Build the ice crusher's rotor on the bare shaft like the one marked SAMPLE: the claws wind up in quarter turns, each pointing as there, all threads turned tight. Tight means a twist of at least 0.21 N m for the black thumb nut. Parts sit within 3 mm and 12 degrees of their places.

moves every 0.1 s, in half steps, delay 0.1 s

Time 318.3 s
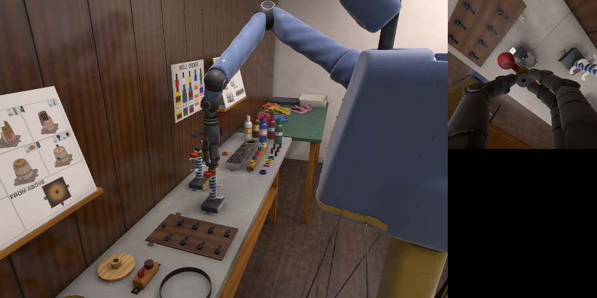C521 R483625539500600500477500597020t500478676i515520678m485520678e548475601

R499498498500600500500e499530521
R499496498502600499500t500511496
R499496498503600501500
R499496498501602502500
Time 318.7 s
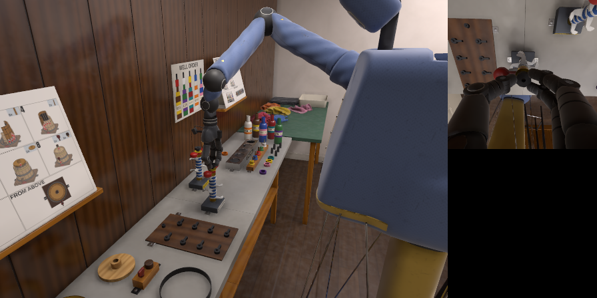C521 R483625539500600500548500588019t500479676i515520677m485520677e548481606

R499496498500602500500e501532522
R500496500500602500500
R499496498502600499500
R501496497502600499500e499528516
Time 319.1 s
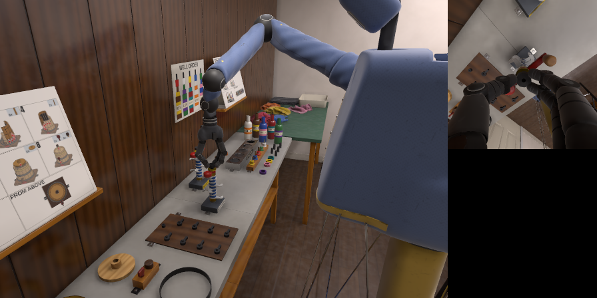C521 R482625540500600500594500533019t500478676i515520677m485520677e548487610

R502496499501600502500
R502496499501600502500e501528515
R502496499500602500500
R501496497500602500500e499528512
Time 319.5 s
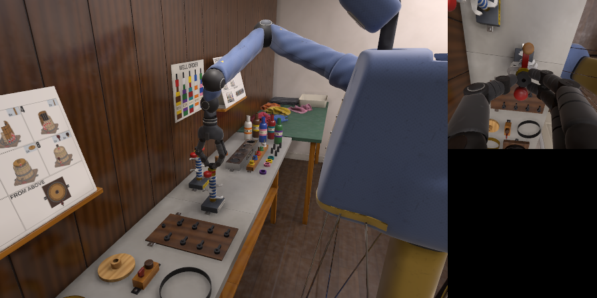C521 R482625540500600500593500462019t500478676i515520677m485520677e548493614

R501496497500600500500
R503496496500600500500
R503496496500600500500e498528510
R503496496502602499500
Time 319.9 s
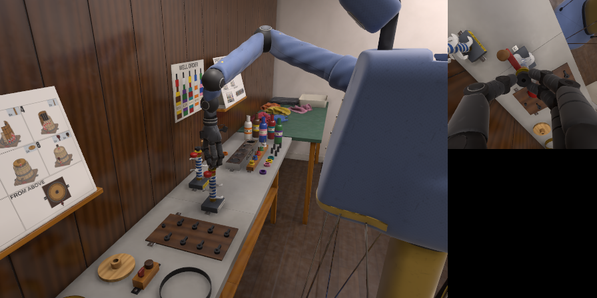C521 R483625540500600500543500410019t500478676i515520677m485520677e549499617

R503496496500602500500e500524509
R503496496500602500500
R503496496500600500500
R502496495500600500500e500526509
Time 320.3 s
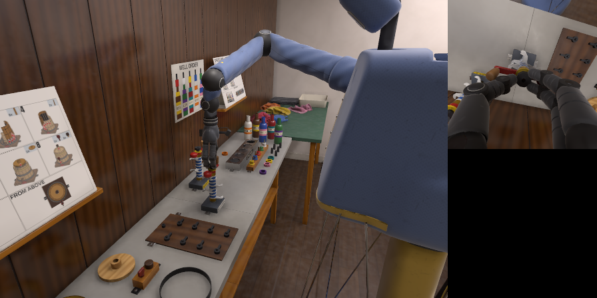C521 R483625541500600500472500404019t500479676i515520677m485520677e549503619

R502496495501600502500
R502496495501600502500
R501496493500602500500e499524507
R499496494500602500500
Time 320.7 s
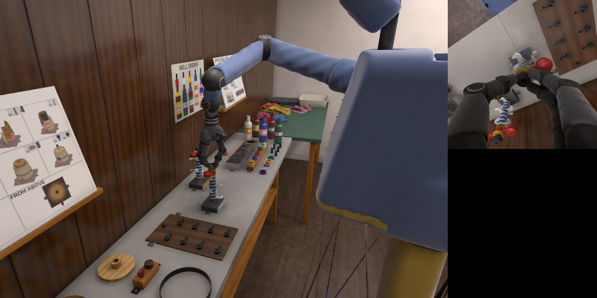C521 R484625540500600500415500447019t500478676i515520677m485520677e548509621

R499496494500600500500
R499496494500598500500e502520508
R500496496500568500500
R500496496501530502500
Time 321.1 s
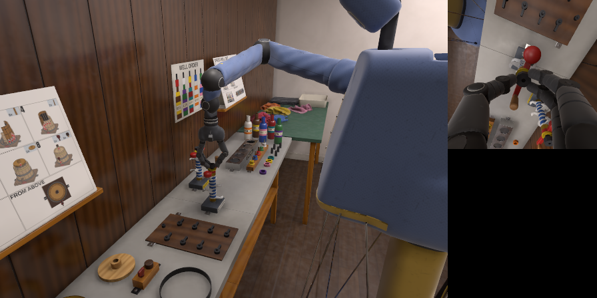C521 R484625540501600500401501514019t500478676i515520677m485520677e548513622

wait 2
Rt500510496i500494498m500494498
Rt500504498i500498499m500497499
Rt500499500i500501500m500501500
Rt500498500i500502500m500502500
R500496496500496500500i500502500m500502500
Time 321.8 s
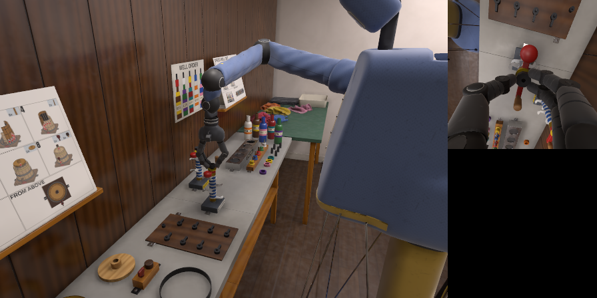C521 R484625540500600500402500520021t500477676i515521677m485520677e548513622

R501494497500466500500
R499490498500428500500
R500488500500406500500e505476496
R500490500502400499500e505470496
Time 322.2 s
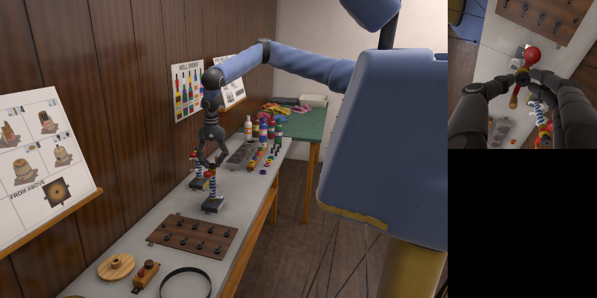C521 R484625540500600500400500496025t500475677i515522677m485523678e548512622

R502492499502400499500e501478493
R499494498499400498500e503482496
R499496498499400498500t500499500i500501500m500501500
R500498500500400500500
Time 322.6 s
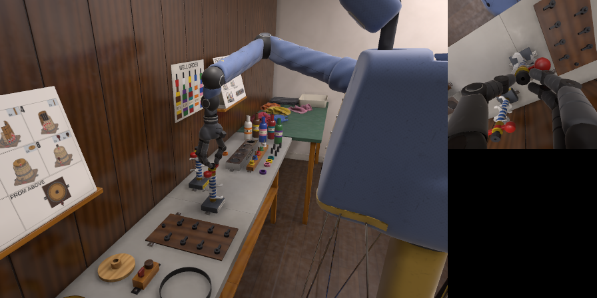C521 R483623540500600500428500430024t500476676i515522677m485523677e549506620

R501498497500398500500e501480493
R499496498500398500500
R498496496500400500500e499476489
R498498496500400500500
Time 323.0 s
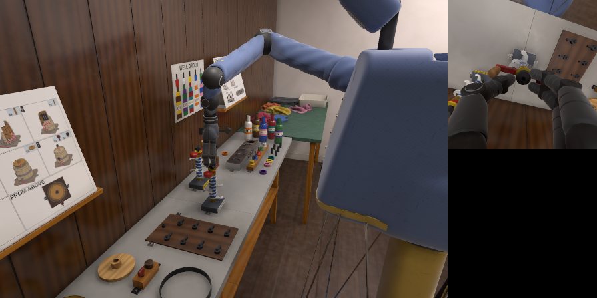C521 R483623540500600500493500400026t500475676i515523677m485523678e549502619

R498498496500400500500
R500498496500398500500e498480487
R501498497500400500500
R500496496500400500500e500474487
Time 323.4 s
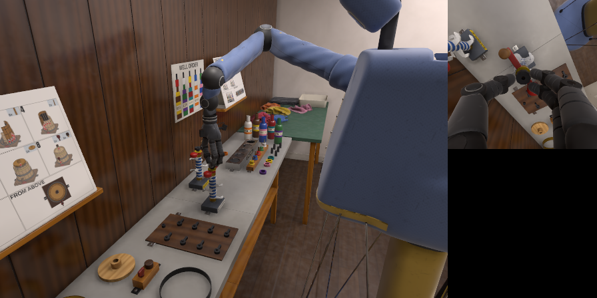C521 R483623540500600500561500421026t500475676i515523677m485524678e549497616

R500498496500400500500
R500496496500400500500
R500498496500398500500e500476487
R502498495500398500500
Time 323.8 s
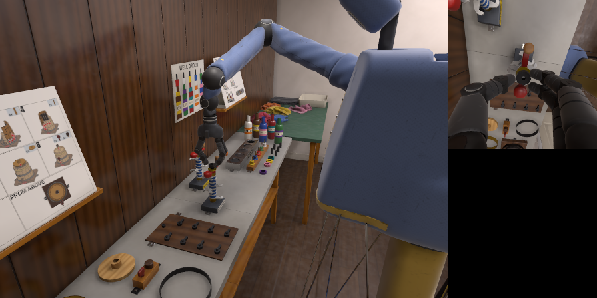C521 R482623540500600500598500482026t500475676i515523677m485524678e549491613

R502496495500400500500
R502498495500400500500e500476487
R503498496500400500500
R503498496500400500500
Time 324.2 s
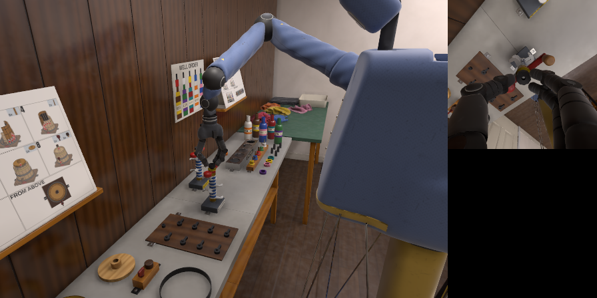C521 R483623540500600500585500552026t500475676i515523677m485524678e548485610

R502498495500400500500e499476485
R503498496500398500500
R503496496500398500500
R504502498500400500500e500478482
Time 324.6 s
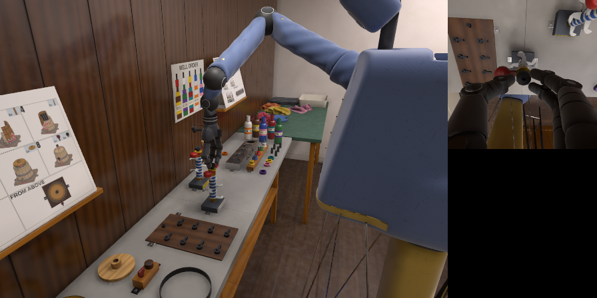C521 R483623539500600500529500596026t500475676i515523677m485524678e548479606

R503502496500400500500
R503504496499400498500
R504506498499400498500e495482480
R502506499500426500500t500504500i500501500m500496500
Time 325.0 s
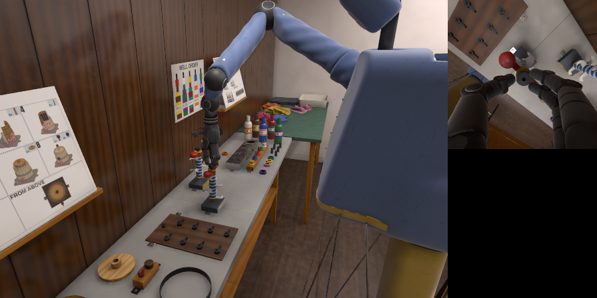C521 R483624539500600500458500591026t500475676i515524678m485524678e548474601

R501502497500464500500
Rt500504500m500501500
Rt500504498i500497499m500497499
Rt500512495i500490497m500490497
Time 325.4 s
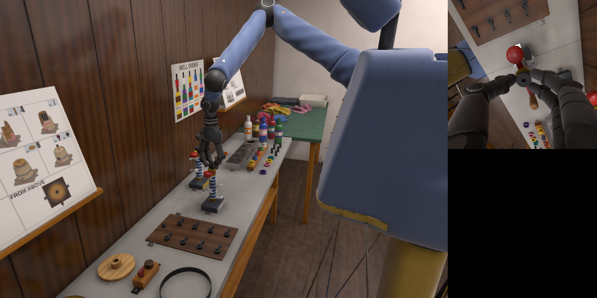C521 R483625539500600500430500571024t500477677i515524678m485523678e548472599

Rt500515494i500488497m500487496
Rt500512496i500492498m500490497
Rt500514495i500492498m500489496
R501496497501524502500
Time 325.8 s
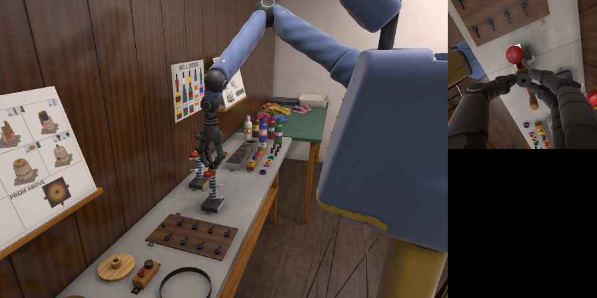C521 R483625539500600500430500572020t500478676i515521677m485521677e548472599

R498496496501564502500t500515494i500491497m500487496
R498496496500592500500t500515494i500490497e500530522
R498496496500600500500t500518493i500488496m500486495
R498496496500600500500t500520491i500486495m500484494
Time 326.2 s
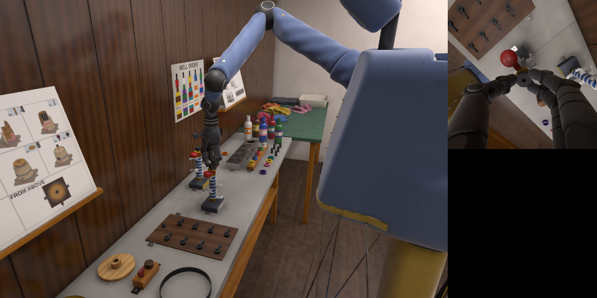C521 R483625539500600500462500592019t500479676i515520677m485520677e548475602

R499496498500600500500t500521491e499532522
R499496498501602502500i500486495
R499496498503600501500m500484494
R499496498500600500500e499532521
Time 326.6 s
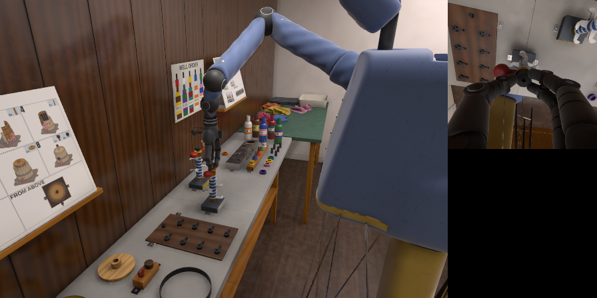C521 R483625539500600500533500594018t500479676i515520677m485520677e548481606

R499496498500602500500
R500496500500600500500
R500496500500600500500e501528517
R500496500501600502500
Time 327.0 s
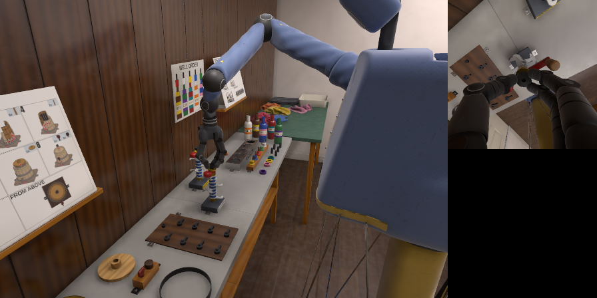C521 R482625540500600500588500548018t500479676i515520677m485520677e548488611

R502496499503602501500
R502496499502602499500
R502496499500600500500e501528515
R502496499500600500500
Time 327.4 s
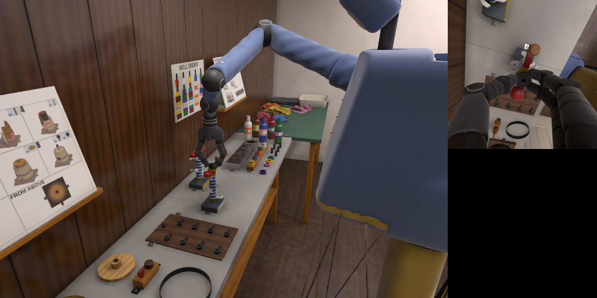C521 R482625540500600500597500477018t500479676i515520677m485520677e548494614

R504496498501600502500
R503496496501602502500e502526513
R503496496500602500500
R503496496500600500500
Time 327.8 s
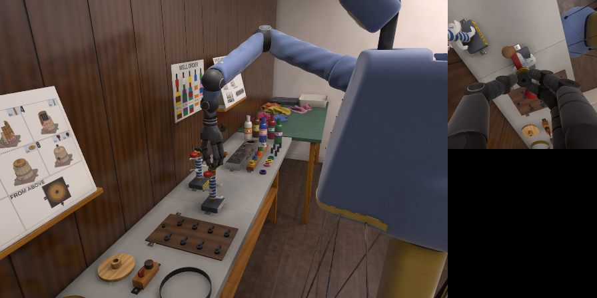C521 R483626540500600500557500418018t500479676i515520677m485520677e548499617

R503496496500600500500e501526511
R502496495500600500500
R502496495500600500500
R502496495500602500500e500524509
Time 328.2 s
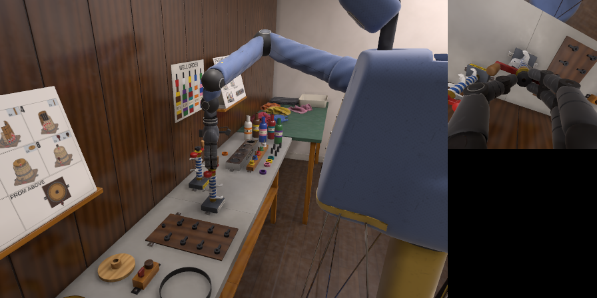C521 R483626541500600500489500401018t500479676i515520677m485520677e549504619

R502496495500602500500
R501496493502600499500
R501496493500600500500e498526505
R501496493501600502500
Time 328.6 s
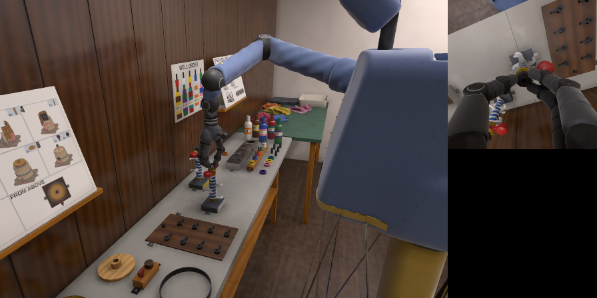C521 R484626540500600500425500434018t500479676i515520677m485520677e548509621

R499496494501600502500
R499496494500600500500e502520508
R499496494500584500500
R497496495500546500500
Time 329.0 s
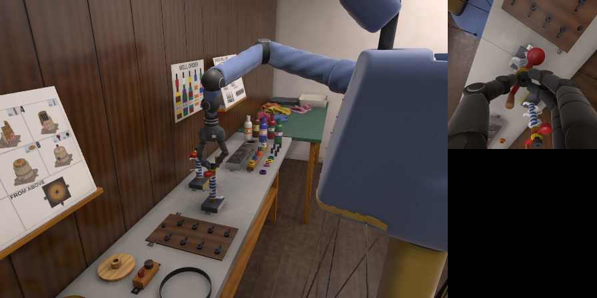C521 R484626540500600500400500500018t500479676i515520677m485520677e548513622

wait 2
Rt500517493i500489496m500488496
Rt500507498i500496499m500495499
Rt500499500i500501500m500501500
Rt500498500i500502500m500502500
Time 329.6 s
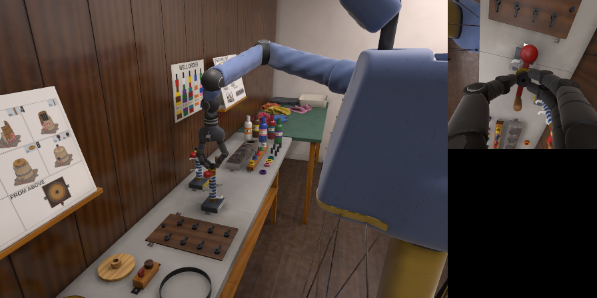C521 R484626540500600500402501521020t500478676i515520677m485520677e548514622

hold
hold
R501496497501494502500
R501494497500462500500t500502499
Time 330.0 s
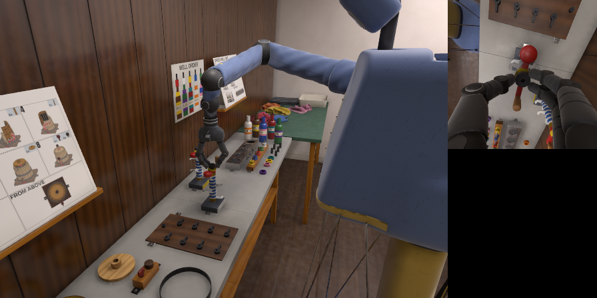C521 R483625540500600500402500520024t500475677i515522677m485522677e548514622

R502490499500426500500e504484498
R502488499500404500500e505476496
R499488498500400500500t500503499e505474496
R499494498502400499500i500499500e503478496
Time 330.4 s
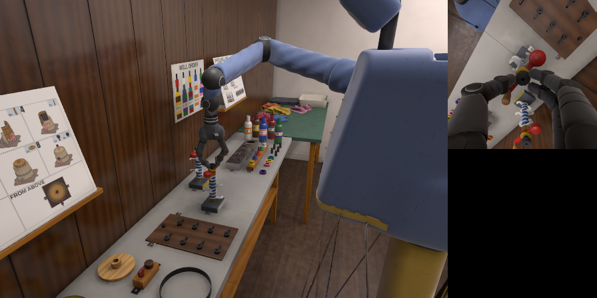C521 R484624540500600500405500467023t500476676i515522677m485522677e549510621

R499496498500400500500t500501500
R500498500500398500500
R500498500500398500500t500499500e502482495
R499498498500400500500
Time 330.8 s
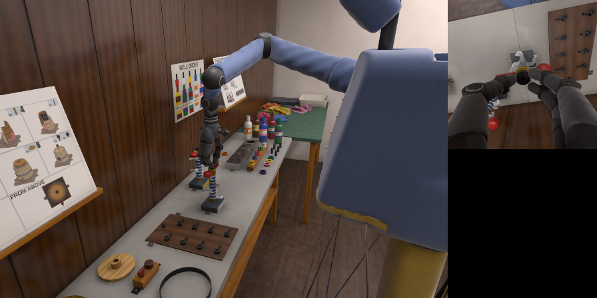C521 R483624540500600500451500413022t500477676i515521677m485522677e549506620

R498496496502400499500e500474491
R500498496502400499500i500501500m500501500
R500498496500400500500t500499501i500502501
R499498498500400500500e501480493
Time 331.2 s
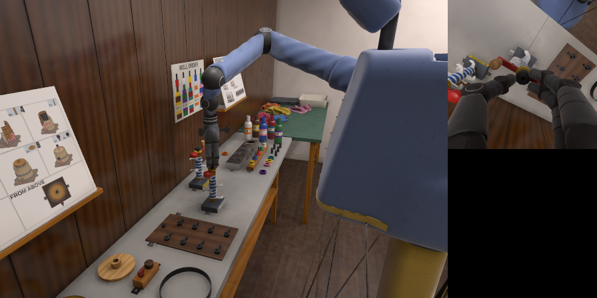C521 R483624540500600500522500402023t500476676i515522677m485522677e549501618

R499498498500400500500
R500498496500398500500i500501500e498476487
R500498496500398500500i500501500m500501500
R500496496500400500500
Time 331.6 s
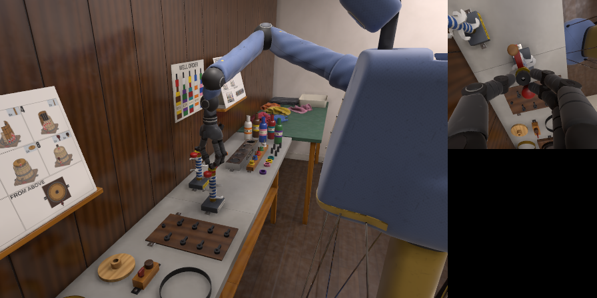C521 R483624540500600500581500442025t500475677i515523678m485523677e548496616

R500498496500400500500t500499500m500501501e500476487
R500498496500400500500
R499496494500398500500
R502498495500398500500e497480484
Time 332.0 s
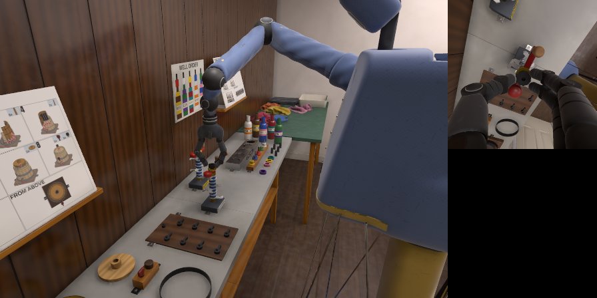C521 R483624540500600500599500511027t500474677i515524678m485524678e548490613

R502498495500400500500
R503498496500400500500e499476485
R503498496500400500500
R503496496500400500500
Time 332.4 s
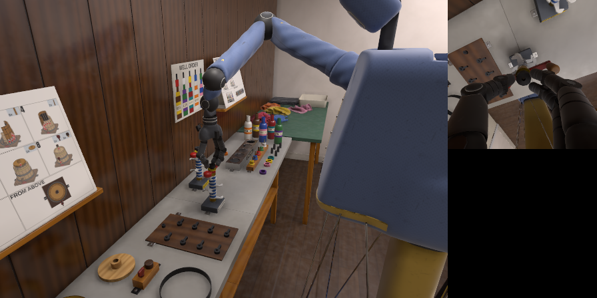C521 R483624540500600500567500574027t500474677i515524678m485524678e548485609

R505498496500400500500e500476482
R503498496500400500500
R503500496500400500500
R503504496500400500500e497478479
